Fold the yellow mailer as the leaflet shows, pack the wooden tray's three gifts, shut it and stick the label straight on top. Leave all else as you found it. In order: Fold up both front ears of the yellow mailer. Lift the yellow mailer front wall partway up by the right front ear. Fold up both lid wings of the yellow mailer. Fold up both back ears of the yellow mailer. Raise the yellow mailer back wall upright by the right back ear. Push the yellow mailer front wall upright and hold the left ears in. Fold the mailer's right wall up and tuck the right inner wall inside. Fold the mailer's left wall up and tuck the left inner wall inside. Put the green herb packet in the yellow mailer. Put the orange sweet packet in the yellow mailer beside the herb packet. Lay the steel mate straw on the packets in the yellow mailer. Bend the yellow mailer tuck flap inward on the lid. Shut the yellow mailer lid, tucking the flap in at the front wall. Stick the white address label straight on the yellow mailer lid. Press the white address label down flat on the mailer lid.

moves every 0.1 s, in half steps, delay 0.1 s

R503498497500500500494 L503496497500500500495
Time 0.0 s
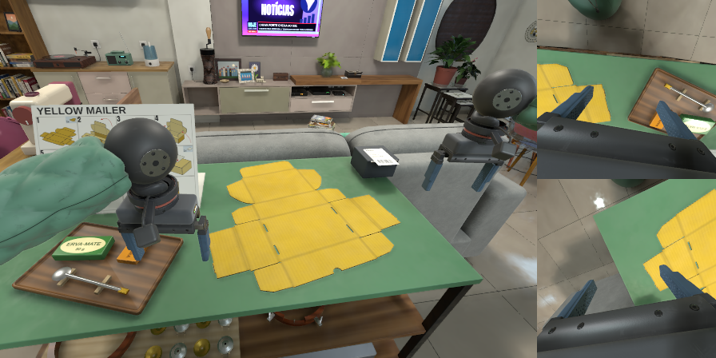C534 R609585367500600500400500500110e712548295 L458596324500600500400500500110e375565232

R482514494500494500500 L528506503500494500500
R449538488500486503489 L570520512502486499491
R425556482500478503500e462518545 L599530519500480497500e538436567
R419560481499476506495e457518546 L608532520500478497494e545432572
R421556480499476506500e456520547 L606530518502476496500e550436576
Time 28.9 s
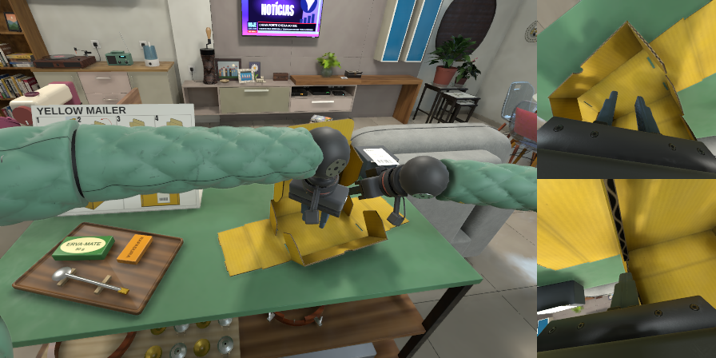C534 R560607391462567564410491456000e699564312 L529603356511597523416496555030e413537284

L471480472502566493500e451556478
L467482470501566494495e454556479
L457492468499552496500e454554473
L449504467499538496500e455550467
L465516477500520497500
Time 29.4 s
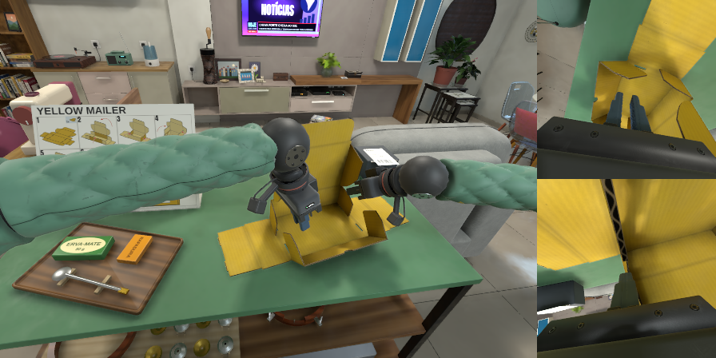C534 R560607391462567564410491456000e699564312 L520599349527595513459499591014e398550275

L487520490
L499514508
L495508522
L488508536
L486514546501500502500
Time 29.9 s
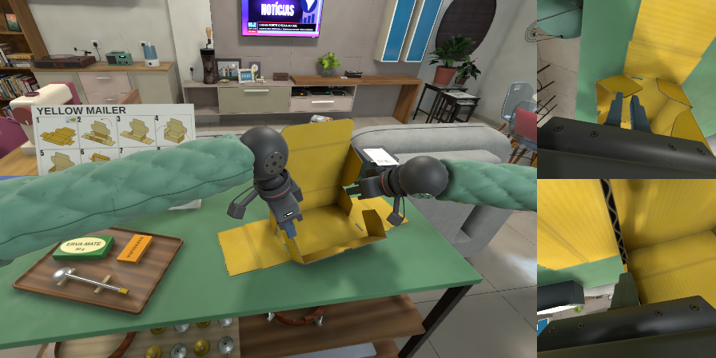C534 R560607391462567564411491456000e699564312 L514603348530595510467500594014e394556272

L485520551505500503500e512506524
L486524548512500505500e510502518
L488526539512498505500
L493528529511500504500
L496520517508500504500
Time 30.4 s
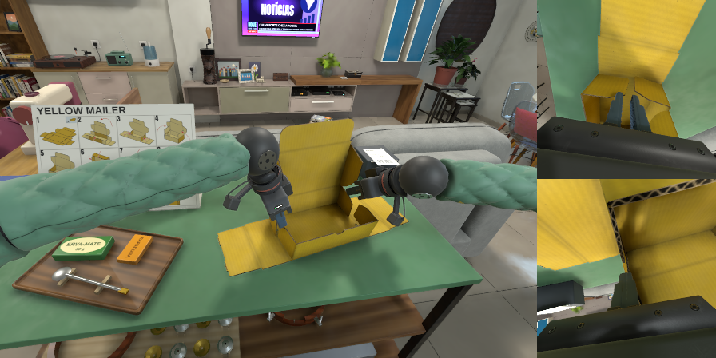C534 R560607391462567564411491456000e699564312 L510607360527595516467494594014e395557275

hold
L502504499
hold
R504502502 L503504500498500501500
R518488503 L503504500496500511500
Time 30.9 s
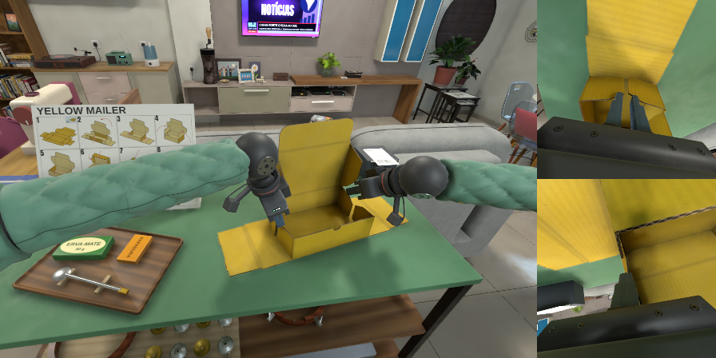C534 R560607391462567564411491456000e699564312 L509609362526595519467490594014e395558275

R534478503495500497500 L503506500492500522500
R543508480474504485500 L504506499490500529500
R541546455456508472500 L503506497491498526500e546464540
R521556454464506478500 L503504497494498518500
R503542472484502490500 L500506497
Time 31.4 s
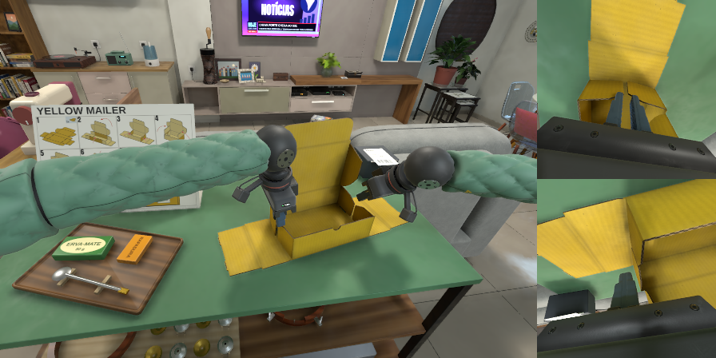C534 R568611386473582550408494461000e700560311 L509609362509599512469491595014e401551281

R487526482e483508514
R478512487e476498515
Re483500511 L503514497
R507500499497500500500 L503522497
R543504511486500493500 L503532497
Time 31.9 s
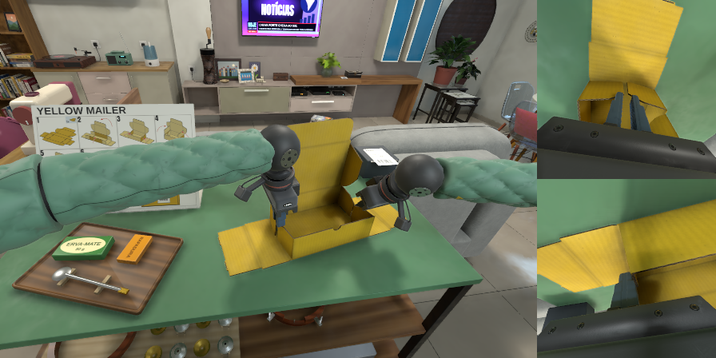C534 R565616383475584547408494461000e697559312 L509610362507599512469491595014e403550282

R573510522474498485500 L503538497
R590512529466496481500 L502538499
R588512528466496481500 L502538499
R591510528465498480500e495504504
R589508525466498478500
